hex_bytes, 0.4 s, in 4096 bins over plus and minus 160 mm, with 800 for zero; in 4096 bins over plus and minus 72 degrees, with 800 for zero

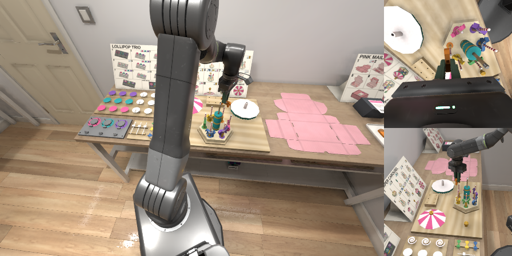R 167 488 592, 0 100 0, -58 0 -81, 12. Camera 685, 0 77 64, 100 0 0

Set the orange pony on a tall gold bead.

81284984D800800800EB7
